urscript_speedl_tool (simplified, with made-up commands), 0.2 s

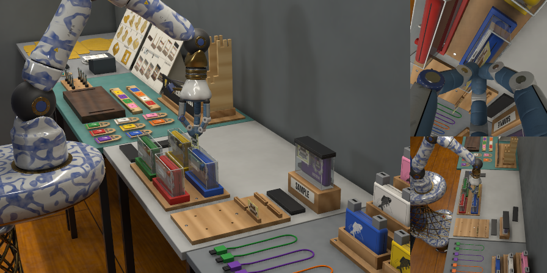R -52 614 1671, -6 98 -18, 92 12 38, 0, tips 0 -8 146, 5 4 147, -6 4 146. Base. Camera 780, -1 35 94, 100 4 0

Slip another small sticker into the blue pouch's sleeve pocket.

speedl(in_tool([0.005, 0.001, 0.006, -0.01, -0.03, 0.00]), a=5)
rq_move(254)
set_thumb([0.000, 0.000, 0.000])
set_index([0.000, 0.000, 0.000])
set_middle([0.000, 0.000, 0.000])
set_base([0.000, 0.000, 0.00])
